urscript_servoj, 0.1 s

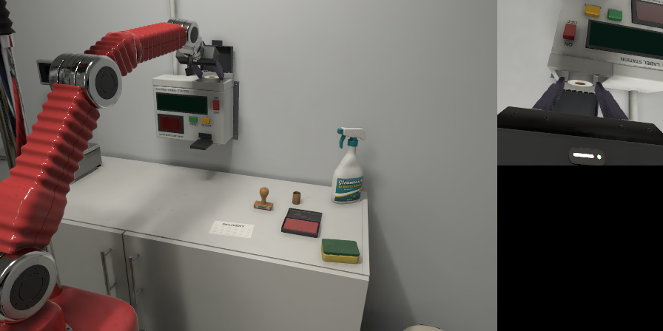R joints -85 35 50 7 40 -8, 74 879 397, -1 83 -56, -100 0 0, 71. Camera 567 -402 615, -24 89 -38, 96 27 2
servoj([-1.4856, 0.6061, 0.8711, 0.1186, 0.6965, -0.1372])
rq_move(113)

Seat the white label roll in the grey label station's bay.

servoj([-1.4803, 0.5103, 0.9604, 0.1243, 0.7043, -0.1439])
rq_move(72)
